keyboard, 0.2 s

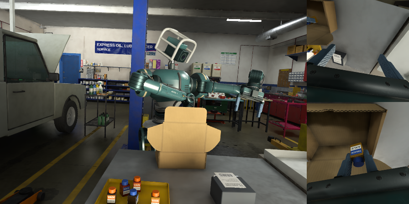R 215 304 1048, 10 94 -31, 95 0 30, 30. L 507 156 1073, -24 94 -24, 97 23 -6, 110. Base. Camera 1243, 1 12 99, 100 -5 0

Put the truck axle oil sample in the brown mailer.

R> d9 f10 w1 k1 q1 x6
